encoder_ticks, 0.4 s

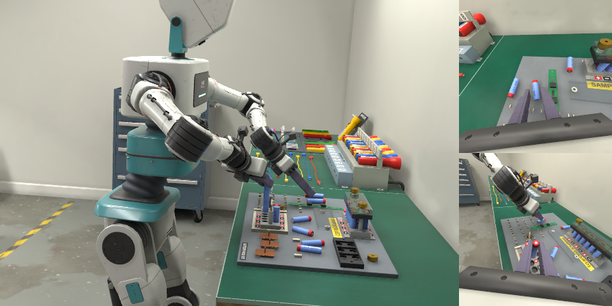R joints 70 57 -105 138 15 -27 51, 359 1 136, 37 78 -50, 90 -43 0, 17. L joints 66 51 -99 125 17 -87 105, 490 251 57, 66 25 -71, 35 -94 0, 29. Torso joints 380. Base. Camera 495 -1704 554, -14 97 -19, 99 16 5
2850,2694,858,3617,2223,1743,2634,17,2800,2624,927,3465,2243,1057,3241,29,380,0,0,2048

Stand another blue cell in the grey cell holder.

2758,2675,861,3559,2100,1767,2669,0,2786,2618,921,3448,2227,1069,3247,29,378,0,0,2048
